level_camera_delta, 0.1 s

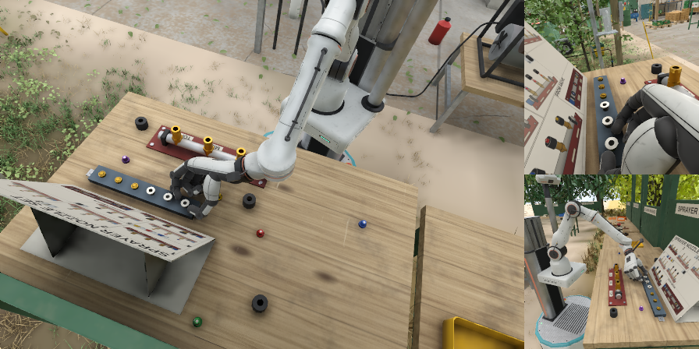R -140 747 381, -47 74 -47, -70 0 71, 18, tips 24 39 155, 24 95 157, 8 62 105, -14 57 94, -30 56 84. Camera 767, 8 83 55, 100 -9 0

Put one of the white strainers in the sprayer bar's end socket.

R499501500500500500499t500501500i500499500m500500500r501500500l500500500
